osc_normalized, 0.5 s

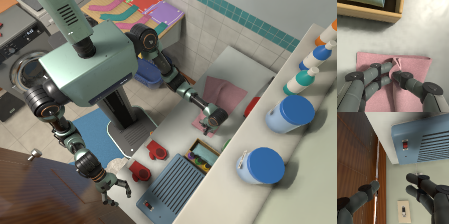R 511 -260 1094, 77 0 -64, 0 100 0, 45, tips 0 -32 145, 12 31 146, -12 30 146. L 491 324 900, -13 -2 -99, -95 -27 13, 0, tips 0 8 143, 12 -8 144, -12 -8 145. Base. Camera 611 -73 2033, -28 24 -93, 64 77 0

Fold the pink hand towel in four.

[0.000, 0.000, 0.000, 0.000, 0.000, 0.000, 0.28, 0.000, 0.000, 0.000, 0.000, 0.000, 0.000, 0.000, 0.000, 0.000, 0.047, 0.007, -0.051, -0.005, 0.061, 0.015, 1.00, 0.000, 0.000, 0.000, 0.000, 0.000, 0.000, 0.000, 0.000, 0.000, 0.000, 0.000, 0.000]
